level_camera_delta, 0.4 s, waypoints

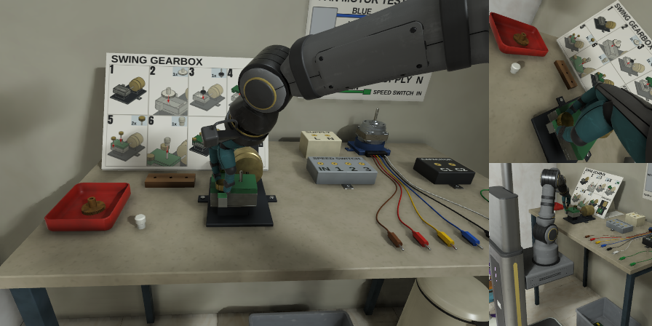R -28 240 426, 0 100 -2, -48 2 88, 10, tips 12 24 104, 13 55 105, 5 38 53. Base. Camera 1179, 2 42 91, 100 -4 0

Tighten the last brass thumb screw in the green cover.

R500499500502612498490t503514496i503483494m500499501 B500500500
